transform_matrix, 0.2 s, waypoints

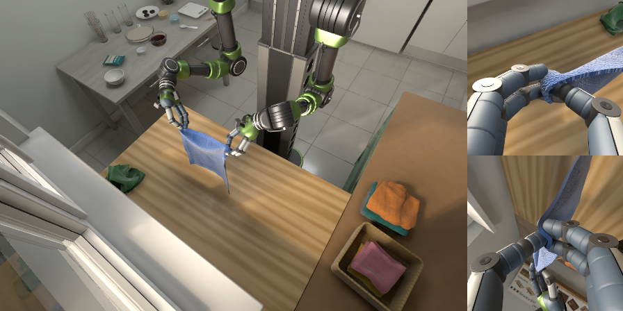R 467 -149 1090, 34 63 -70, -81 -17 -55, 0, tips 0 -6 142, 12 6 144, -12 7 144. L 464 78 1089, 75 -28 -59, -43 -89 -13, 0, tips 0 7 142, 12 -6 144, -12 -4 144. Base. Camera 820 407 1833, -40 -35 -85, -57 82 -7
right matrix: 0.468 -0.815 0.343 0.467 -0.760 -0.173 0.626 -0.149 -0.451 -0.553 -0.700 1.090; gripper: 0.000; thumb: 0.000 -0.006 0.142; index: 0.012 0.006 0.144; middle: -0.012 0.007 0.144
left matrix: 0.491 -0.435 0.755 0.464 -0.352 -0.892 -0.285 0.078 0.797 -0.126 -0.591 1.089; gripper: 0.000; thumb: 0.000 0.007 0.142; index: 0.012 -0.006 0.144; middle: -0.012 -0.004 0.144
base: 0.000 0.000 0.000

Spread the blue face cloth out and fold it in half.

right matrix: 0.467 -0.815 0.343 0.467 -0.760 -0.173 0.626 -0.149 -0.451 -0.553 -0.700 1.090; thumb: 0.000 0.008 0.134; index: 0.012 -0.004 0.139; middle: -0.012 -0.004 0.139
left thumb: 0.000 -0.006 0.135; index: 0.012 0.005 0.139; middle: -0.012 0.006 0.139
